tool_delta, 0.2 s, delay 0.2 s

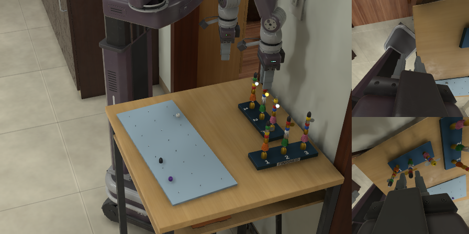R 296 974 1481, 0 100 0, 12 0 -99, 26. L 187 1030 1751, -1 100 1, 2 1 -100, 26. Camera 1937, 0 60 80, 100 -1 0

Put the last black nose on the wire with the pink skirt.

R459520475500500501500 L500500500500500500500
